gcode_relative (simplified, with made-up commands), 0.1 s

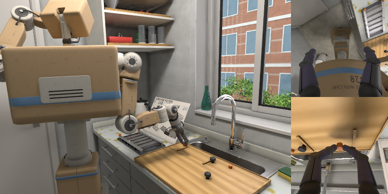R 90 -583 77, 7 -39 -92, 98 19 -1, 12, tips 0 -14 146, 0 15 146. L 284 15 504, 0 0 -100, 0 -100 0, 126, tips 0 75 146, 0 -74 147. Base. Camera -926 -156 552, 97 -19 -17, -20 -98 -4

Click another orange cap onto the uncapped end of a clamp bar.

T1 G91 G1 X20.8 Y11.9 Z-0.1 A0.2 B-0.1 C1.5 S0.0
T1 M100 (thumb) 0.0 -1.1 0.3
T1 M100 (index) 0.0 2.0 0.3
